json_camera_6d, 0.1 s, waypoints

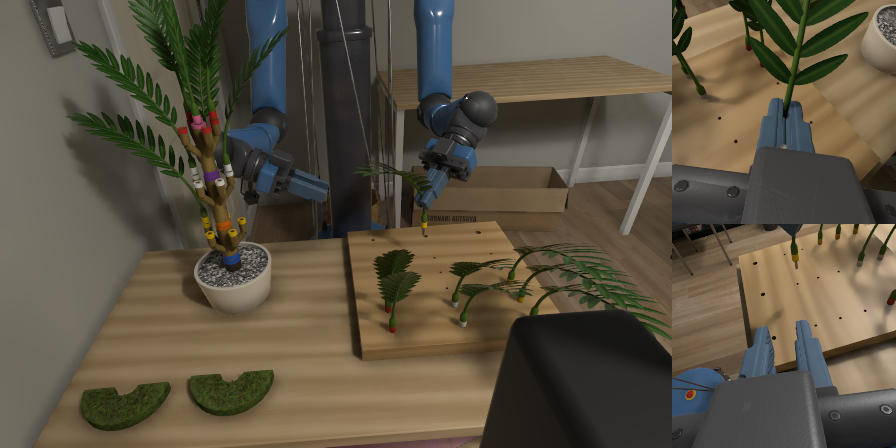R -31 -67 822, 93 35 11, -11 55 -83, 22. L 167 -46 772, -53 82 -20, -74 -33 58, 4. Base. Camera 1264, -6 -84 -55
{"right": {"position": [-0.031, -0.067, 0.822], "rotation": [0.352, -0.759, -0.548, -0.107, 0.549, -0.829], "gripper": 0.022}, "left": {"position": [0.167, -0.046, 0.772], "rotation": [-0.413, -0.461, -0.786, -0.741, -0.332, 0.584], "gripper": 0.004}, "base": [0.000, 0.000, 0.000]}

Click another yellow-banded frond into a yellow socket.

{"right": {"position": [-0.016, -0.066, 0.822], "rotation": [0.350, -0.770, -0.534, -0.068, 0.548, -0.834], "gripper": 0.022}, "left": {"position": [0.121, -0.058, 0.782], "rotation": [-0.498, -0.510, -0.702, -0.562, -0.426, 0.708], "gripper": 0.000}, "base": [0.000, 0.000, 0.000]}
